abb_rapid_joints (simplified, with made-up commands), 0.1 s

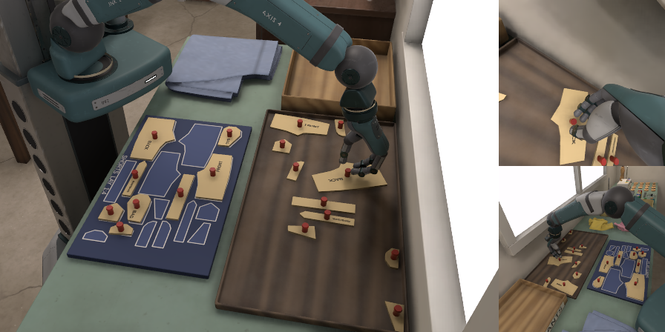R joints -18 53 65 49 0, 667 219 48, -38 -13 -91, 87 29 -40, 16, tips 15 31 124, 24 62 125, 6 62 125. Torso joints 556. Base. Camera 1023 -493 738, -50 55 -67, 74 67 0
MoveAbsJ [-18.5,52.7,64.8,49.4,0.2], v10, fine, tool0;
g_MoveTo 16.0;
Set_thumb [15.1,31.3,124.4];
Set_index [23.7,62.3,125.3];
Set_middle [6.2,62.3,125.5];
Set_torso [555.7];
Set_base [0.0,0.0,0.0];

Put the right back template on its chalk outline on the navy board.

MoveAbsJ [-18.6,53.9,65.0,48.1,0.0], v100, fine, tool0;
g_MoveTo 16.5;
Set_thumb [15.2,30.9,124.5];
Set_index [23.7,62.3,125.0];
Set_middle [6.2,62.2,125.2];
Set_base [0.2,0.0,0.0];
